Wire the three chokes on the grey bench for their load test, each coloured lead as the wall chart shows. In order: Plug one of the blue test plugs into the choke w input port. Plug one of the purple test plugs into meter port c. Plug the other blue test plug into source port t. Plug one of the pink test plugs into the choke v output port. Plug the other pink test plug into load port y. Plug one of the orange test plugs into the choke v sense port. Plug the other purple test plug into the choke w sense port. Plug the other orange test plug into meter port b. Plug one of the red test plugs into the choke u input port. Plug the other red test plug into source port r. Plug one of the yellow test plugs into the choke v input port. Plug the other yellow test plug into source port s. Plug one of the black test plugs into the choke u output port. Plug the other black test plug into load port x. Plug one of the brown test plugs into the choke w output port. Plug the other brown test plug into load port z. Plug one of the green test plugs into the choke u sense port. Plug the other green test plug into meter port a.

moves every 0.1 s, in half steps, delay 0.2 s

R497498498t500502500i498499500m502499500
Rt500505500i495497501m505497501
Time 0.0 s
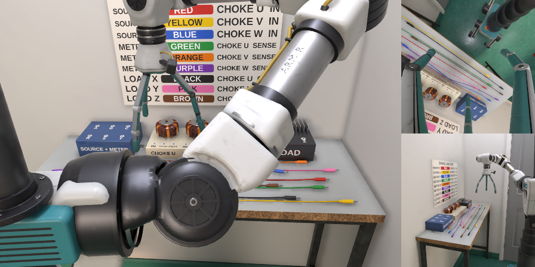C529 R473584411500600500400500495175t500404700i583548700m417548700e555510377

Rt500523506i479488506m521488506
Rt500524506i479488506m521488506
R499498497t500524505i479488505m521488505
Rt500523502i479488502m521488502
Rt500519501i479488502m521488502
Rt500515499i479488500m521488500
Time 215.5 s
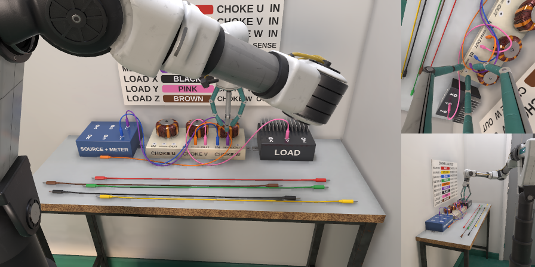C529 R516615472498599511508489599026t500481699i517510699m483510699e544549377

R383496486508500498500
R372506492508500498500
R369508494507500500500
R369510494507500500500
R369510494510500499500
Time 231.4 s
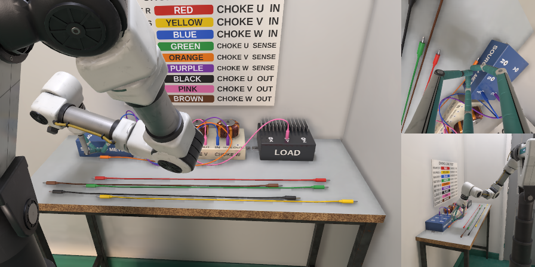C529 R408636467503592539507461592010t500508693i511507700m489507699e483588394

R494548538532500498500e509504489
R495540527e506502494
R497528517512500500500
R499518506
R498512499
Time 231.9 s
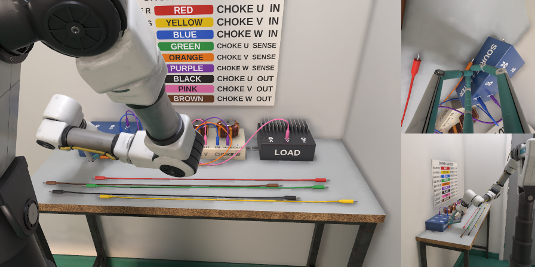C529 R408645475505583556506444583010t500508693i511507700m489507699e484589392

R500508496i501500500
R500508493i502499501
R499506490i503498501m500498501
R498506487i503497501m500496501
R499506486i504495501m499494501
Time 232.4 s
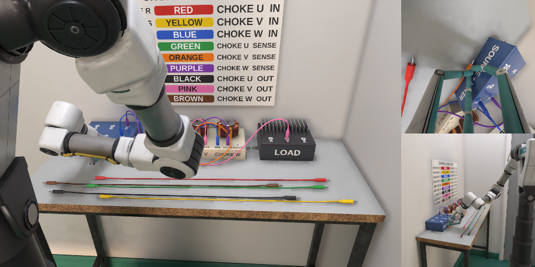C529 R407647476504581558506442581011t500508693i511508699m489508699e484590391

R499506483i504493501m499492500
R500498488m498492500
R500490496i497504500m500504500
R500486507i496505499m501506500
R500490516
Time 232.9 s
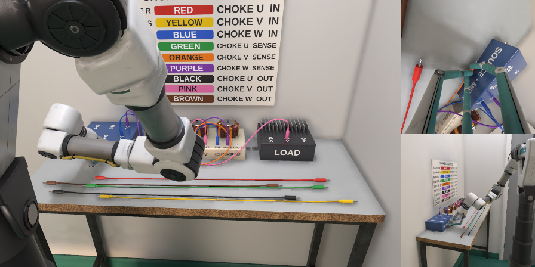C529 R407648474504582558506442581011t500508693i515502700m488501700e484590390

R500500516
R498506511
R498508503
R498510499i501500501
R499512497i502500501m501500499
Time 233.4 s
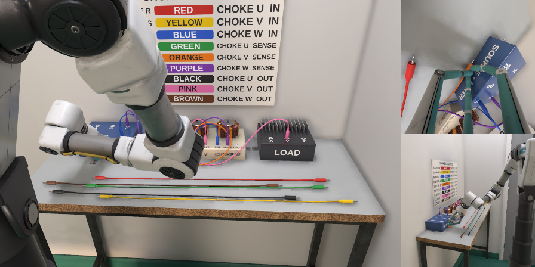C529 R408647476504582557506443582010t500508693i510507699m488507700e483590391

R499512495i504499502
R500510488i505498502m502499498
R498510480i507497503m504497498
R498510476i508494503m504496499
R498508473i508491502m501498500e509502493
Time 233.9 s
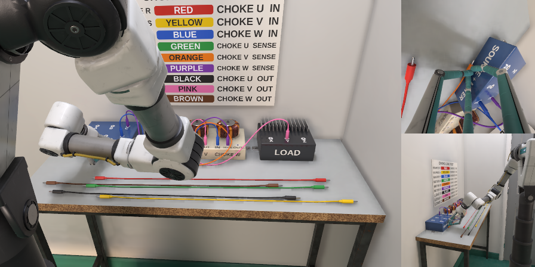C529 R407647476504581558507442581012t500509693i510509699m488508699e483590391

R498492480498500499500i504493501m500500501
R499470486497500501500i495500498m499501501
R503456488490500501500i491504497
R508448486481500500500i494505498m500501500
R513444482471500501500m500501500
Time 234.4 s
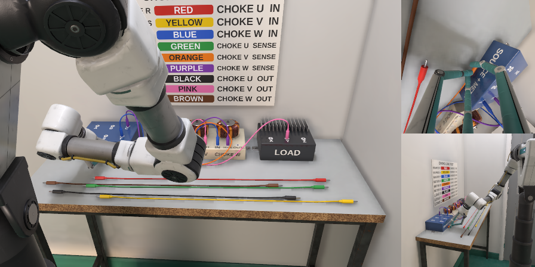C529 R407647471504582557506443582012t500508693i517501701m489505699e485590389

R515446479467500501500i501501500
R511462481474500501500
hold
R499494495494500499500
hold
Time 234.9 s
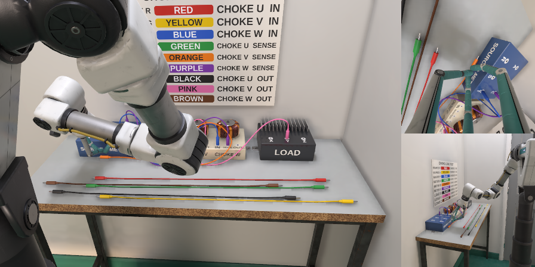C529 R410637467503592540507460591010t500508693i511506699m489506699e485588394

hold
R499498497t500485506
Rt500482506
Rt500483504
Rt500491501
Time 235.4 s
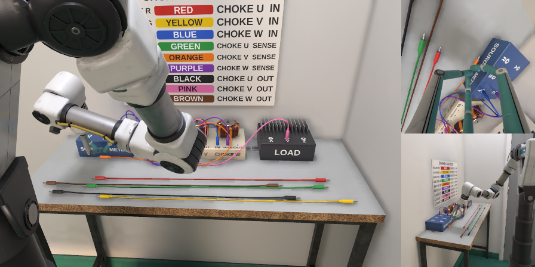C529 R410636467503592539507461592005t500500697i511506699m489507699e484588394

hold
hold
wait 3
Rt500517495
hold
Rt500517495
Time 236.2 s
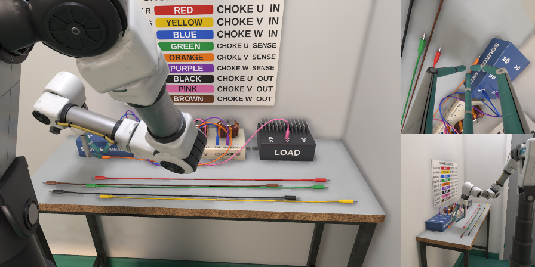C529 R410636467503592539507461592013t500487699i511506699m489507699e485588394

hold
Rt500504499
hold
hold
hold
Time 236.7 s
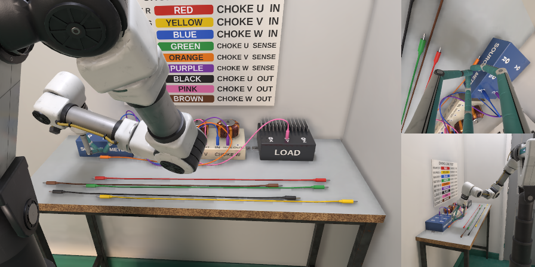C529 R410636467503592539507461592010t500508693i511506699m489507699e485588394

hold
R489516514514500499500
R479534532527500498500e499504495
R474548540534500497500
R475548541532500498500
R485540529
R492530514511498502500
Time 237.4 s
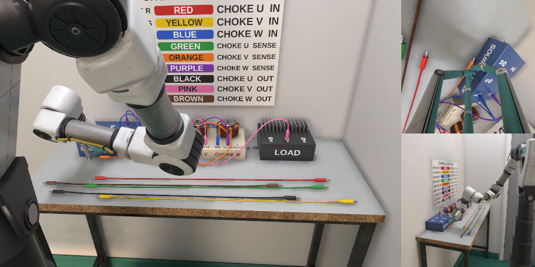C529 R407642473505586551507448585010t500508693i511506699m489507699e483589393

R497518505
R498512499
R498508496
R499506495m499499501
R498506492m498498502
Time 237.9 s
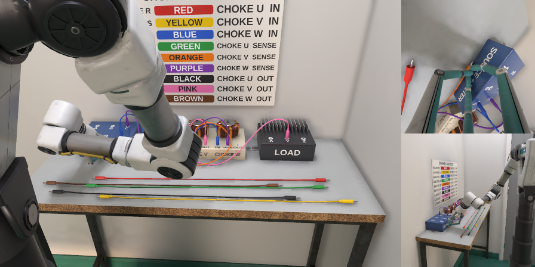C529 R406647476504582557506443582010t500508693i511506699m489507699e482590392

R498506487m498496502
R498506485498500499500m498493502
R499506486m498490501
R500498488m498489500
R498484496m501500499
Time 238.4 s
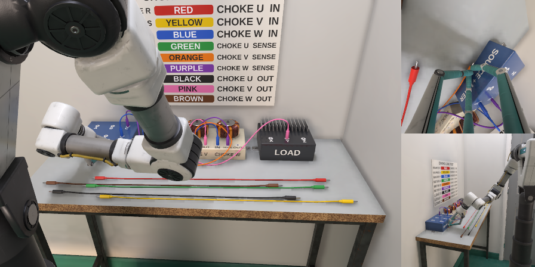C529 R406648474504582557506443582010t500508693i511506699m487503701e482590390

R500484504m502505499
R500490516m502507499
R500500516
R498504511
R498508503
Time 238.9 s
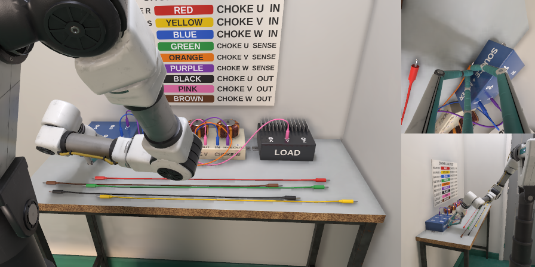C529 R406646476504582557506443582010t500508693i511506699m489506699e482590391

R498510499m499502501e505496503
R498510499
R499510497m499503502
R499510490m498502503
R499510483m498500504
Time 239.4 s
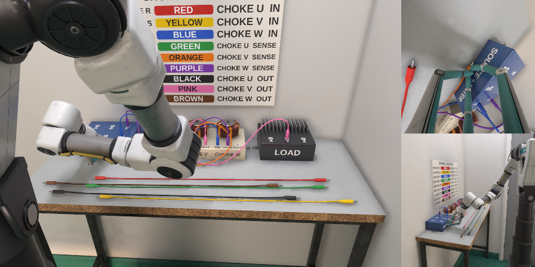C529 R406647476504582557506443582010t500508693i511506699m489507699e482590392

R497508477m498497503
R497504477m498492502
R499492483m497490499
R499472486m501497498
R504456486490500501500m502503498
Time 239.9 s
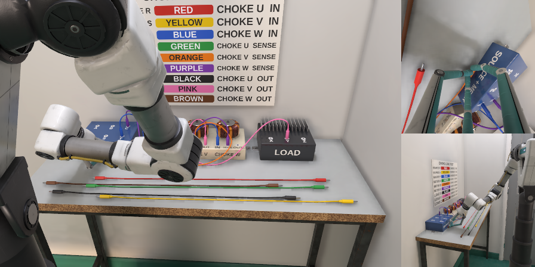C529 R406648472504582557506443582011t500508693i512507699m487504702e483590390

R509448485481500500500
R513444482471500501500m500504499e504484528
R515448479467500501500
R510462483474500501500m500501500
hold
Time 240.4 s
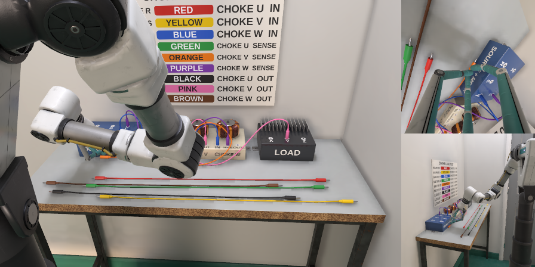C529 R408639468503589545507455589010t500508693i512507699m488506699e484589393

hold
R499496497
hold
Rt500486506i496498500m504498500
Rt500483506
hold
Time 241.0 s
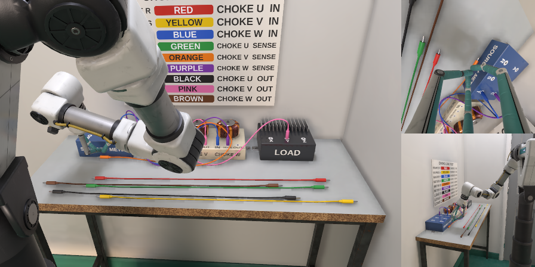C529 R409636467503592539507461592010t500508694i511507699m489507700e483588394

hold
hold
hold
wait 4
R510498499501512505500
R522500499502526513500
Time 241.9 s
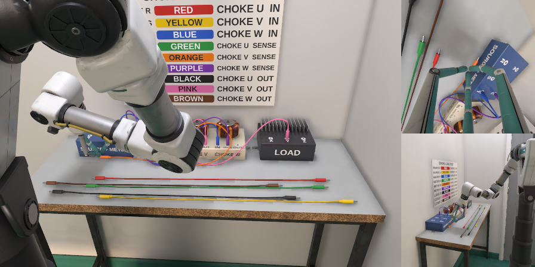C529 R409636467503592539507461592005t500491699i508505699m492505700e483588394

R532500498504536516500
R534500497505540519500
R534500497505542519500
R536500498505542519500e517512464
R536502498505542519500
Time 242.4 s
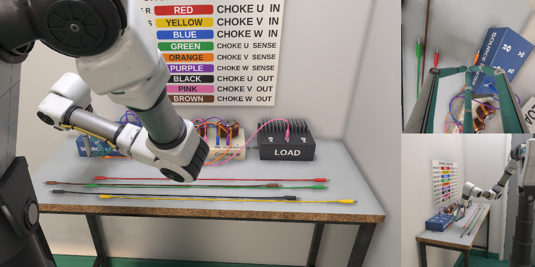C529 R414637467502592540530461587005t500491699i508505699m492505700e485590389

R536502498506542517500
R536500498503542518500
R535500500503542518500
R535500500505542519500
R534502497506542517500
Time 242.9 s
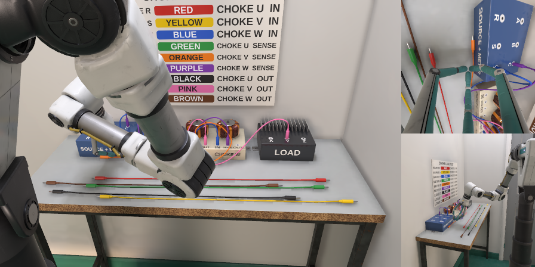C529 R422637467502591542561466571005t500491699i508505699m492505700e488593381

R536500498506542517500e506510462
R535502500504540516500e506508466
R538514514504536516500e507504476
R541526529503528511500
R534534544503516507500
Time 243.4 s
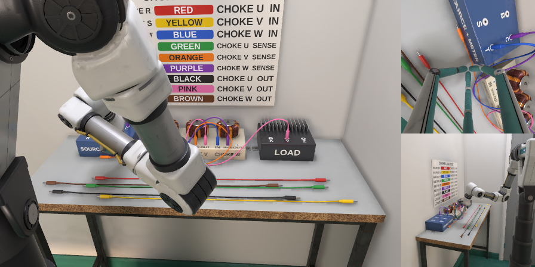C529 R431638468503590544586475545005t500491699i508505699m492505700e488596371

R523532551
R514528548502502501500
R505524535
R500520519
R498516508
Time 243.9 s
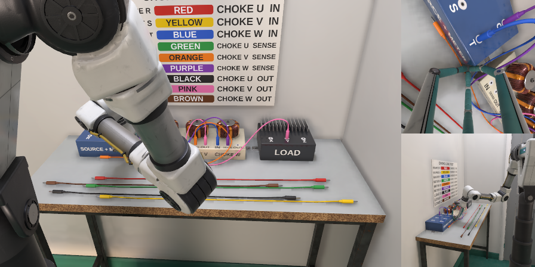C529 R437645477503589545590478538005t500491699i508505699m492505700e488596373

R497510501
Rt500498502
R497502498t500497502
Rt500495503m499499500
Rt500494502
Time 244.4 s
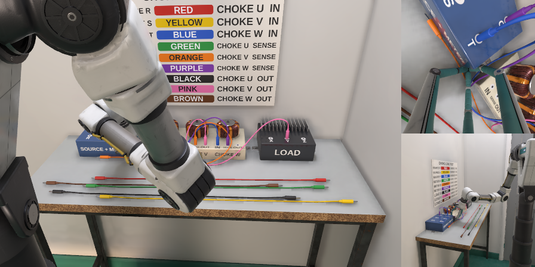C529 R437648479503589545590477538004t500493699i508505699m493505699e488596374

Rt500492502
Rt500491502
Rt500490502
R495502488t500489502
R493502477m500501500
R491502464
R492504458t500495502e514502476
R493504456t500499502
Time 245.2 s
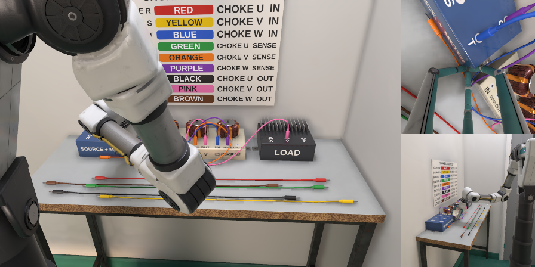C529 R437648478503589546590477538007t500488700i508505699m492504699e488596373

R491504460t500503501
R481506465t500506501
R469504470t500506500
R461502475
R455502478t500496499
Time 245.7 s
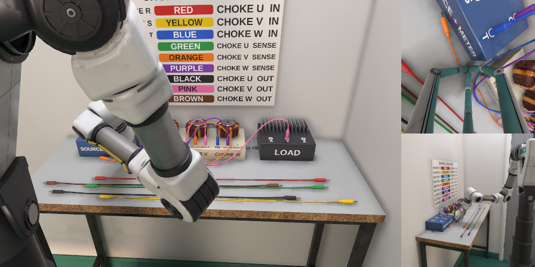C529 R435648471503589546590477538004t500493700i508505699m493505699e489597368

R455502478t500492498
R457500479
R460500476t500491499e483506497
R465500472t500498501e490504494
R470500468t500501502
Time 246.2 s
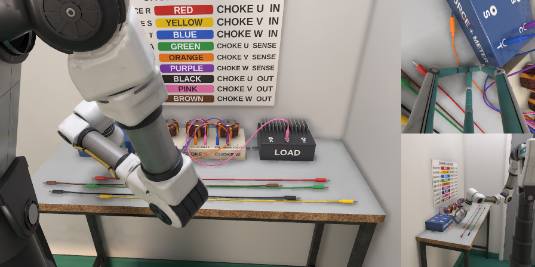C529 R427648466503589546590477538006t500491698i508505699m494507699e483599366

R475500464t500507503
R479502462t500507502
R482502464t500505502
R486500473t500499502
Rt500493501
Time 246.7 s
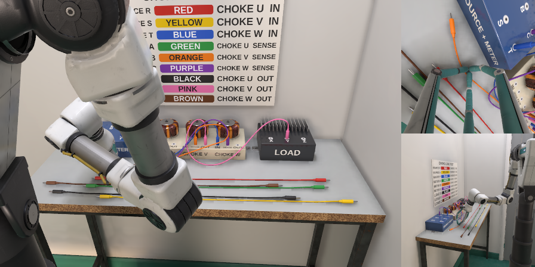C529 R421648461503589546590477538004t500496700i508505699m493508699e481600364

Rt500491499
Rt500493498
Rt500493497
Rt500494498
Rt500498500
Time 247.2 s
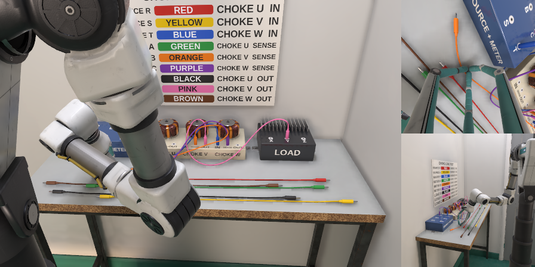C529 R420648458503589545590477538006t500491698i508505699m493507699e480600362

Rt500502502
hold
Rt500503501
Rt500503502
Rt500504502
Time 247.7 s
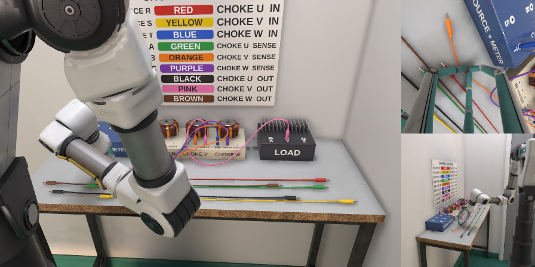C529 R420648457503589545590477538007t500490699i508505699m493507699e480600362

Rt500503503
R498490499498502499500t500500502
R497476498497504501500t500496501m500498500
R492466502496510502500t500493498
R491470499496510502500t500497498
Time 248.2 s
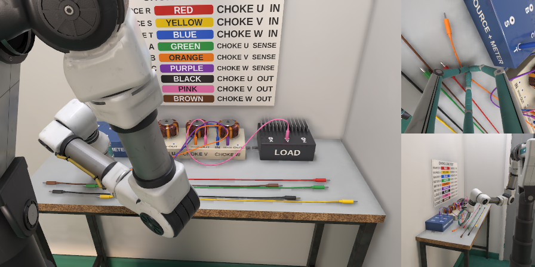C529 R419647457503589545590478538003t500495701i508505699m492506699e480600362

hold
Rt500502500
hold
R497496498500502500500
R491494499496508502500
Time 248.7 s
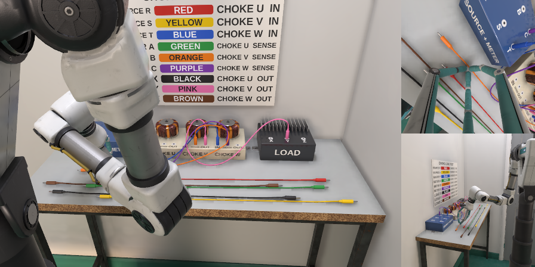C529 R419643457504590543592480534005t500491700i508505699m493505699e476600363

R486490503493516503500
R483488506491522504500
R480486507490526506500
R477484507487530506500
R474486505486534508500
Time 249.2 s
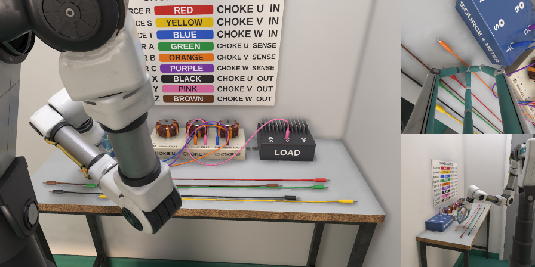C529 R416642458506592538596484524005t500491700i508505699m493505699e468601366

R471486506485536510500
R469486505484538511500e434490526
R471486506486538512500
R473486507486538512500
R473486507487538513500
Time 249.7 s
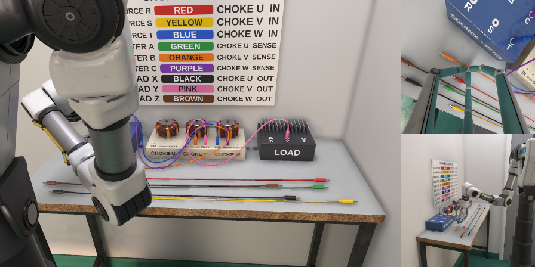C529 R411640459508596526600492501005t500491700i508505699m493505699e456600369

R473486507486538515500
R473486507488538516500
R474486505490538517500
R474486505493538516500
R475486504493538516500e460488504
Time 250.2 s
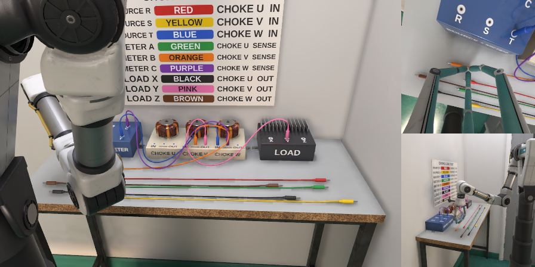C529 R405637460502599514596502473005t500491700i508505699m493505699e442597373

R475488504493538516500e465488505
R475488504493536516500
R477490503494532515500
R483490501496526511500
hold
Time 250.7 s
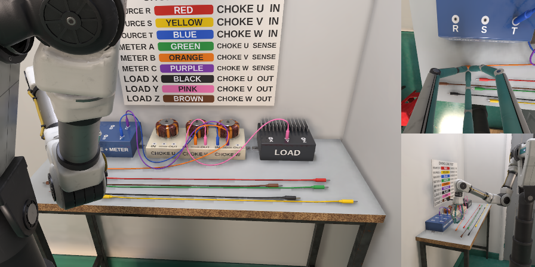C529 R399635461492599509584511446005t500491700i508505699m493505699e433594374

hold
hold
Rt500496500i504502500m496502500
Rt500490499i506503500m494503500
Rt500490499
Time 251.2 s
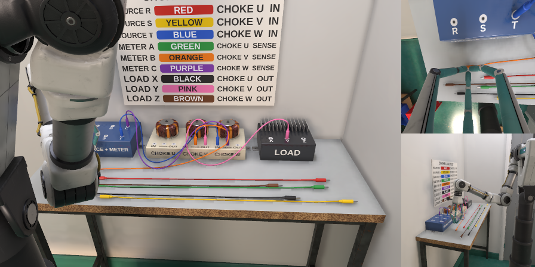C529 R397634462489599508578514439007t500490700i508505699m492505699e429593374

Rt500488500
Rt500489500
hold
Rt500496500
hold
